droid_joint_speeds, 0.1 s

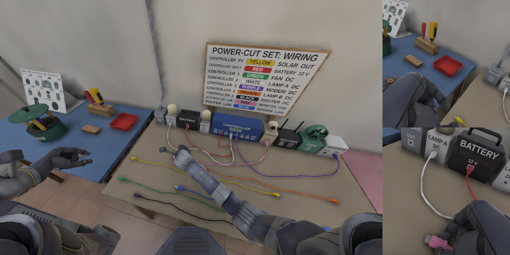R joints -14 24 -34 77 -13 -64 73, 511 84 15, 8 33 -94, 97 -23 0, 4, tips 16 32 124, 16 58 125, 6 44 70, -10 40 62, -21 40 56. L joints 61 20 7 124 55 -110 22, 359 382 261, 45 -56 -70, -78 -62 0, 12, tips 15 -28 125, 15 -66 125, 6 -44 75, -10 -40 66, -22 -39 59. Torso joints 610. Base. Head 0 46. Camera 111 1 673, 70 0 -72, 0 -100 0

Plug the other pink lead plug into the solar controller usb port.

[0.05, 0.00, 0.03, 0.21, 0.05, -0.17, -0.13, 1.00, 0.000, 0.000, 0.000, 0.000, 0.000, 0.000, 0.000, 0.000, -0.010, 0.000, 0.002, -0.010, 0.000, 0.000, 0.000, 0.01, 0.00, 0.01, 0.01, 0.01, -0.01, 0.00, 0.88, 0.000, 0.000, 0.000, 0.000, 0.000, 0.000, 0.000, 0.000, 0.000, 0.000, 0.000, 0.000, 0.000, 0.000, 0.000, 0.000, 0.000, 0.000, 0.00, 0.00, 0.00]
